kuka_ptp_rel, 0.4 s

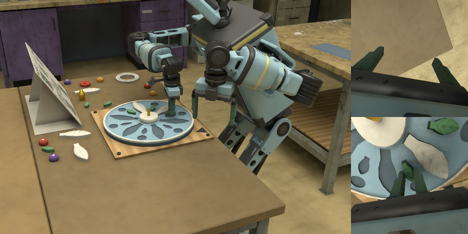R joints 117 6 -91 107 88 -90 -67, 372 50 53, 0 -1 -100, -21 -98 1, 21. L joints 156 78 -103 98 -79 112 -115, 422 496 243, 0 0 -100, -69 72 0, 110. Torso joints 385. Base. Camera 1000 1500 835, -36 -81 -46, -92 40 1

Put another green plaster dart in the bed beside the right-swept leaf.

R: PTP_REL {A1 -0.68, A2 0.00, A3 -0.69, A4 -0.05, A5 -0.87, A6 0.53, A7 -0.01}
R: GRIP(15.8)
